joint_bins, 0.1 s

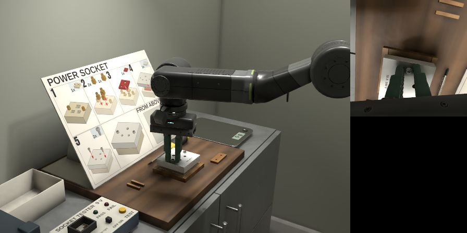R joints -33 52 40 0 88 87, 658 309 78, 0 0 -100, 81 58 0, 15. Torso joints 263. Camera -58 892 550, 72 -59 -36, -63 -78 1

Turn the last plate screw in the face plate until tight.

128 128 128 128 128 82 34 128
